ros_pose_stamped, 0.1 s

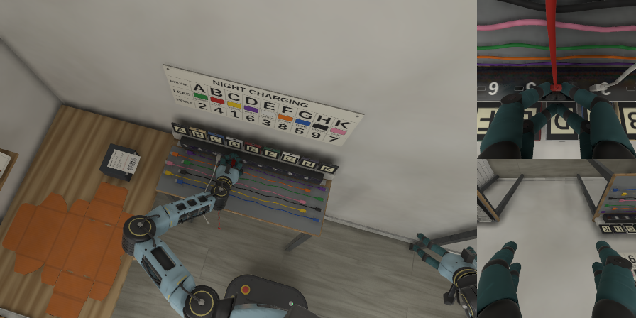R 389 -349 1230, 57 0 -82, 0 100 0, 112, tips 19 -66 131, 19 66 131, -19 66 131, -19 -66 131. L 587 306 909, 84 1 -54, 0 100 1, 9, tips 19 12 129, 19 -13 130, -19 -4 130, -19 6 130. Base. Camera 150 156 2227, 32 9 -94, 27 -96 0
right_pose: {position: {x: 0.3885, y: -0.3494, z: 1.2298}, orientation: {x: 0.000, y: 0.954, z: 0.000, w: 0.299}}
right_gripper: {position: 0.1117}
right_thumb: {thumb_x: 0.0186, thumb_y: -0.0659, thumb_z: 0.1311}
right_index: {index_x: 0.0186, index_y: 0.0658, index_z: 0.1312}
right_middle: {middle_x: -0.0186, middle_y: 0.0658, middle_z: 0.1312}
right_ring: {ring_x: -0.0186, ring_y: -0.0658, ring_z: 0.1312}
left_pose: {position: {x: 0.5874, y: 0.3057, z: 0.9086}, orientation: {x: 0.001, y: 0.877, z: 0.003, w: 0.481}}
left_gripper: {position: 0.0091}
left_thumb: {thumb_x: 0.0188, thumb_y: 0.0122, thumb_z: 0.1293}
left_index: {index_x: 0.0186, index_y: -0.0131, index_z: 0.1300}
left_middle: {middle_x: -0.0186, middle_y: -0.0039, middle_z: 0.1303}
left_ring: {ring_x: -0.0186, ring_y: 0.0057, ring_z: 0.1303}
base: {forward: 0.0000, left: 0.0000, turn_left: 0.000}

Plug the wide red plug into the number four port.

right_pose: {position: {x: 0.3895, y: -0.3493, z: 1.2294}, orientation: {x: 0.000, y: 0.955, z: 0.000, w: 0.298}}
right_thumb: {thumb_x: 0.0186, thumb_y: -0.0658, thumb_z: 0.1312}
right_index: {index_x: 0.0186, index_y: 0.0657, index_z: 0.1312}
right_middle: {middle_x: -0.0186, middle_y: 0.0657, middle_z: 0.1312}
right_ring: {ring_x: -0.0186, ring_y: -0.0657, ring_z: 0.1312}
left_pose: {position: {x: 0.5959, y: 0.3058, z: 0.9085}, orientation: {x: 0.000, y: 0.875, z: 0.004, w: 0.484}}
left_gripper: {position: 0.0000}
left_thumb: {thumb_x: 0.0185, thumb_y: -0.0078, thumb_z: 0.1192}
left_index: {index_x: 0.0186, index_y: 0.0210, index_z: 0.1075}
left_middle: {middle_x: -0.0186, middle_y: 0.0286, middle_z: 0.1058}
left_ring: {ring_x: -0.0186, ring_y: -0.0258, ring_z: 0.1068}
base: {forward: 0.0001, left: -0.0001, turn_left: -0.001}
